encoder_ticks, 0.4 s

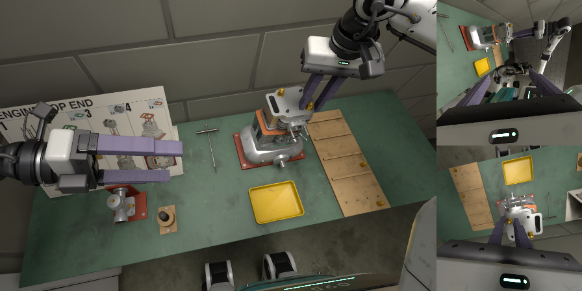R joints 110 28 -91 82 -73 101 -108, 497 -136 272, 0 0 -100, 27 96 0, 26. L joints 106 87 -97 112 -21 70 -162, 360 201 334, 0 -94 -34, 1 -34 94, 110. Torso joints 329. Base. Camera 204 136 708, 44 -7 -90, -14 -99 1
3298,2363,1017,2981,1212,3197,814,26,3249,3043,949,3324,1813,2844,202,110,329,0,0,2048

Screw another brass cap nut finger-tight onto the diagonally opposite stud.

3298,2364,1016,2982,1212,3197,815,0,3249,3043,949,3324,1813,2844,202,110,329,0,0,2048
